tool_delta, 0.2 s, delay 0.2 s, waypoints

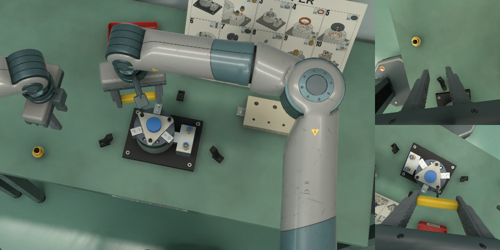R -101 1113 437, 0 100 0, -99 0 -13, 79. L -294 1169 415, 0 100 0, 20 0 98, 36. Base. Camera 1328, 1 95 32, 100 -1 0

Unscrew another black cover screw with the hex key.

R500500500500500625490 L500501500500501501500 B500500500
